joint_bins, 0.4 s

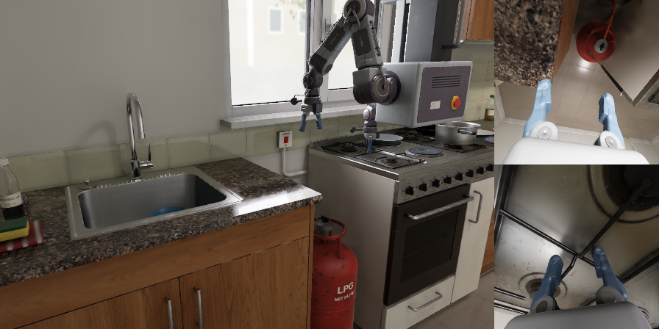R joints 114 11 19 98 23 -16 -59, 394 -199 192, 0 0 -100, 77 -64 0, 44. L joints 170 -1 -21 142 -5 -29 -18, 254 295 379, 0 0 -100, 0 -100 0, 72. Torso joints 599. Base. Camera -777 1156 616, 84 -47 -28, -49 -87 -2

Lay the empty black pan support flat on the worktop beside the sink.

123 127 127 124 127 129 128 156 128 128 128 128 128 128 128 255 128 128 128 128
